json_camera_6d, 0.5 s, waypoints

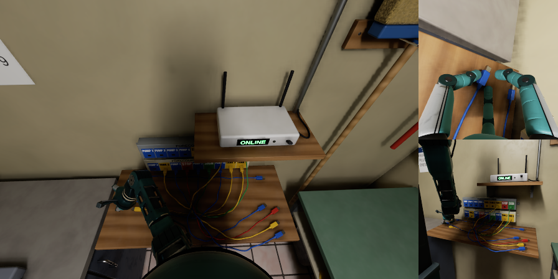R -395 250 809, -57 18 80, 22 -91 36, 30, tips 0 -24 153, 20 12 153, -20 12 152. Base. Camera 1678, 0 -68 -73
{"arm": {"position": [-0.395, 0.250, 0.809], "rotation": [-0.792, -0.383, -0.475, 0.222, -0.906, 0.360], "gripper": 0.030, "thumb": [0.000, -0.024, 0.153], "index": [0.020, 0.012, 0.153], "middle": [-0.020, 0.012, 0.152]}, "base": [0.000, 0.000, 0.000]}

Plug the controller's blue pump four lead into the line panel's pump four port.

{"arm": {"position": [-0.396, 0.254, 0.815], "rotation": [-0.790, -0.383, -0.478, 0.222, -0.906, 0.360], "gripper": 0.018, "thumb": [0.000, -0.018, 0.152], "index": [0.014, 0.008, 0.153], "middle": [-0.016, 0.009, 0.152]}, "base": [0.000, 0.000, 0.000]}
